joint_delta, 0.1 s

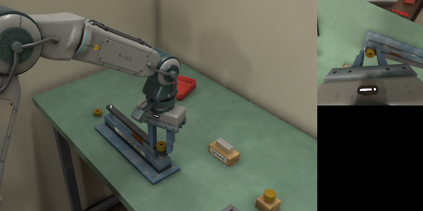R joints -1 23 -16 102 7 57 -22, 539 -94 92, -1 0 -100, -9 100 0, 37. Torso joints 392. Camera -74 -520 730, 67 47 -57, 57 -82 -2

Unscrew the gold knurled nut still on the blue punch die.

R454506443499524503765500
